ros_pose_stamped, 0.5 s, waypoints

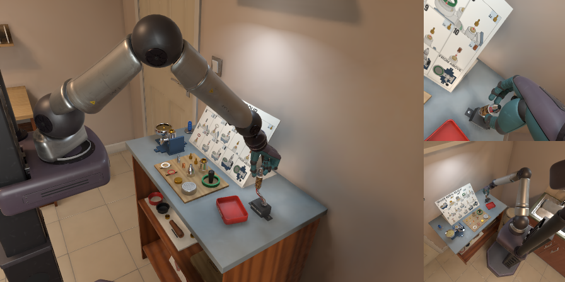R 591 -226 150, -7 1 -100, 100 -2 -7, 27, tips 15 26 124, 24 68 125, 7 68 125, -10 41 66, -21 39 59. Base. Camera -30 -757 713, 53 69 -49, 81 -58 6
pose: {position: {x: 0.5910, y: -0.2260, z: 0.1501}, orientation: {x: -0.713, y: -0.701, z: 0.021, w: 0.029}}
gripper: {position: 0.0269}
thumb: {thumb_x: 0.0150, thumb_y: 0.0259, thumb_z: 0.1243}
index: {index_x: 0.0240, index_y: 0.0680, index_z: 0.1254}
middle: {middle_x: 0.0067, middle_y: 0.0676, middle_z: 0.1253}
ring: {ring_x: -0.0102, ring_y: 0.0406, ring_z: 0.0658}
little: {little_x: -0.0212, little_y: 0.0393, little_z: 0.0595}
base: {forward: 0.0000, left: 0.0000, turn_left: 0.000}

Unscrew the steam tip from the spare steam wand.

pose: {position: {x: 0.5912, y: -0.2294, z: 0.1549}, orientation: {x: -0.944, y: -0.329, z: 0.009, w: 0.026}}
gripper: {position: 0.0274}
thumb: {thumb_x: 0.0148, thumb_y: 0.0260, thumb_z: 0.1243}
index: {index_x: 0.0240, index_y: 0.0686, index_z: 0.1253}
ring: {ring_x: -0.0102, ring_y: 0.0406, ring_z: 0.0654}
little: {little_x: -0.0209, little_y: 0.0393, little_z: 0.0595}
base: {forward: -0.0001, left: 0.0000, turn_left: 0.000}
